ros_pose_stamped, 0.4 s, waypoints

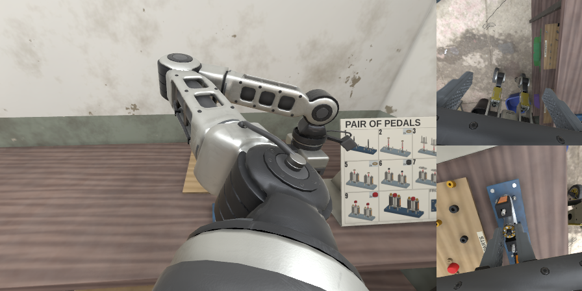R -38 -475 127, 0 0 -100, -32 95 0, 19. L 452 108 357, 0 0 -100, 0 -100 0, 110. Base. Head -74 32. Camera 64 -87 456, 23 -82 -52, -96 -27 0
right_pose: {position: {x: -0.0382, y: -0.4748, z: 0.1270}, orientation: {x: 0.160, y: -0.987, z: 0.001, w: 0.001}}
right_gripper: {position: 0.0189}
left_pose: {position: {x: 0.4518, y: 0.1084, z: 0.3574}, orientation: {x: 1.000, y: 0.001, z: 0.000, w: 0.000}}
left_gripper: {position: 0.1100}
base: {forward: 0.0000, left: 0.0000, turn_left: 0.000}
head: {pan: -1.299, tilt: 0.550}

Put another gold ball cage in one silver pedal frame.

right_pose: {position: {x: -0.0382, y: -0.4747, z: 0.1214}, orientation: {x: 0.154, y: -0.988, z: 0.002, w: 0.001}}
right_gripper: {position: 0.0091}
left_pose: {position: {x: 0.4523, y: 0.1080, z: 0.3573}, orientation: {x: 1.000, y: 0.001, z: 0.000, w: 0.000}}
head: {pan: -1.297, tilt: 0.550}
